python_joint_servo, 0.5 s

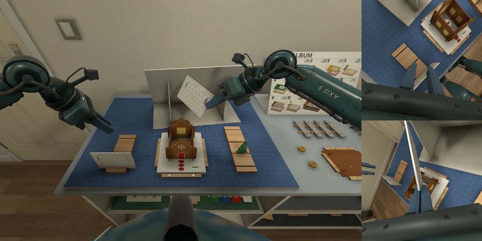R joints 71 48 -62 104 -83 65 15, 500 -96 211, 20 66 -72, 62 -65 -43, 2. L joints 66 67 -57 118 -87 80 -7, 429 224 181, 19 -38 -91, -83 -55 5, 24. Torso joints 368. Base. Head 0 43. Camera 112 0 501, 73 0 -68, 0 -100 0
right.servo_j([1.242, 0.837, -1.082, 1.811, -1.447, 1.141, 0.261])
right.gripper.move(0.002)
left.servo_j([1.158, 1.164, -0.994, 2.063, -1.517, 1.394, -0.123])
left.gripper.move(0.024)
torso.move(0.368)
base.move(0.000, 0.000, 0.000)
head.move(0.000, 0.750)

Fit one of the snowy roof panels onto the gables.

right.servo_j([1.190, 0.739, -1.177, 2.099, -1.911, 0.991, 1.112])
right.gripper.move(0.000)
left.servo_j([1.020, 1.348, -0.968, 1.940, -1.292, 1.378, -0.814])
head.move(0.002, 0.749)
